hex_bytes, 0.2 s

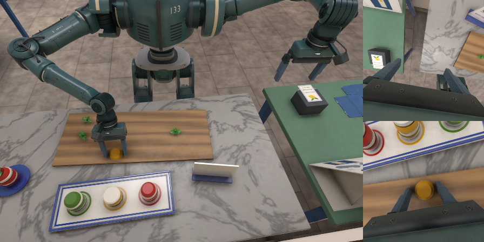R -237 696 338, 6 91 -42, -99 0 -13, 64. L 391 436 497, 0 100 0, -100 0 -6, 110. Base. Camera 1585, 2 82 58, 100 -3 0

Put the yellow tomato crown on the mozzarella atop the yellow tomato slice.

7FC80280480080080095B800800800800800800000800800800
